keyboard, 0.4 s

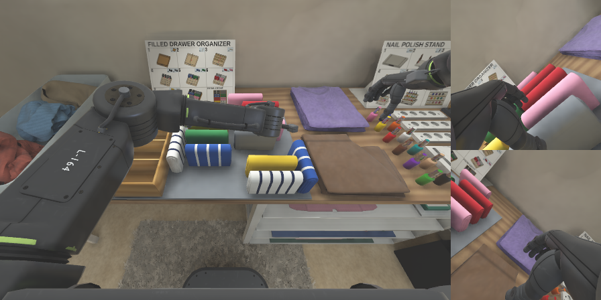R 417 287 393, 0 100 0, 0 0 100, 63, tips 12 1 105, 18 77 106, 4 77 106, -10 77 102, -23 78 90. L 117 408 457, 1 95 30, -2 30 -95, 63, tips 13 -1 105, 18 -76 105, 3 -77 105, -10 -78 102, -23 -78 91. Base. Head 0 50. Camera 548, 0 77 64, 100 0 0

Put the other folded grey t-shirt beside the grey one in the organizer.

R> x1 L> f31 w1 x12 thumb 0 -4 0 index 0 8 0 middle 0 7 0 ring 0 8 0 little 0 8 1
